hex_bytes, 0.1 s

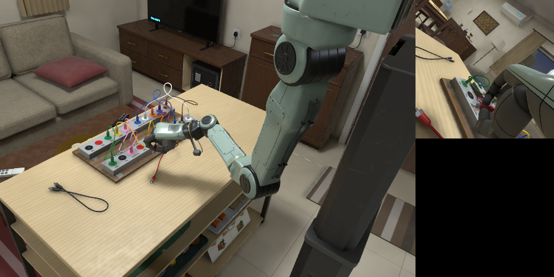R -145 824 1058, -46 86 22, -89 -46 -4, 0, tips 22 41 129, 25 66 131, 8 54 76, -14 51 67. Base. Camera 931, 5 58 81, 100 -9 0

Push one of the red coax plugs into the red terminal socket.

7C48298157BE797759FF28017F4801800800800800800800800800800800800800
